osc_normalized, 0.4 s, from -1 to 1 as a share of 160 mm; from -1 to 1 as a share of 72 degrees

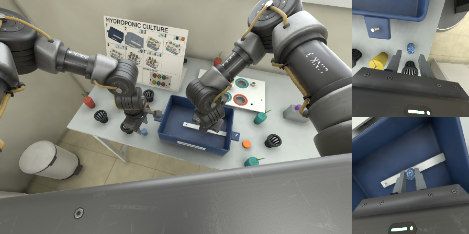R 404 -180 905, 23 -17 -96, -58 -81 0, 22. L 425 102 922, 0 0 -100, -87 50 0, 44. Base. Camera 116 -8 1531, 49 -6 -87, -12 -99 0

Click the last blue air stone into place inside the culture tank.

[0.001, -0.001, -0.068, 0.000, 0.000, 0.000, 1.00, 0.000, 0.000, 0.000, 0.000, 0.000, 0.000, 0.20, 0.000, 0.000, 0.000]
